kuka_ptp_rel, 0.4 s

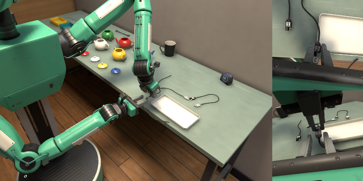R joints 35 -13 -72 84 -131 22 -19, 402 417 66, 8 99 -10, 100 -8 0, 28. L joints -27 128 -2 130 80 -60 -38, 410 479 69, 3 38 -93, 100 -9 0, 16. Torso joints 609. Camera 956 -152 759, -57 53 -63, 68 73 0

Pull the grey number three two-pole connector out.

R: PTP_REL {A1 4.23, A2 0.34, A3 -4.32, A4 -1.49, A5 -2.46, A6 -4.32, A7 7.45}
L: PTP_REL {A1 0.30, A2 0.04, A3 -0.08, A4 0.09, A5 0.17, A6 -0.08, A7 -0.11}
L: GRIP(0.0)
SET_torso({t1 -1.3})
